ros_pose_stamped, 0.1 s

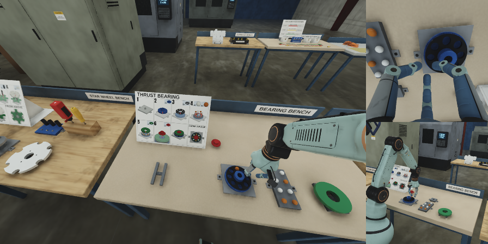R 377 12 81, 0 0 -100, 40 92 0, 26, tips 0 -21 146, 18 10 146, -18 11 147. Base. Camera 52 236 632, 67 22 -70, 31 -95 0
pose: {position: {x: 0.3771, y: 0.0124, z: 0.0812}, orientation: {x: -0.205, y: -0.979, z: -0.002, w: 0.002}}
gripper: {position: 0.0256}
thumb: {thumb_x: 0.0000, thumb_y: -0.0206, thumb_z: 0.1460}
index: {index_x: 0.0178, index_y: 0.0103, index_z: 0.1463}
middle: {middle_x: -0.0182, middle_y: 0.0108, middle_z: 0.1469}
base: {forward: 0.0000, left: 0.0000, turn_left: 0.000}

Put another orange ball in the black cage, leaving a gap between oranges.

pose: {position: {x: 0.3593, y: -0.0333, z: 0.0760}, orientation: {x: -0.256, y: -0.967, z: -0.001, w: 0.001}}
gripper: {position: 0.0257}
thumb: {thumb_x: 0.0000, thumb_y: -0.0206, thumb_z: 0.1470}
index: {index_x: 0.0175, index_y: 0.0102, index_z: 0.1462}
middle: {middle_x: -0.0178, middle_y: 0.0104, middle_z: 0.1464}
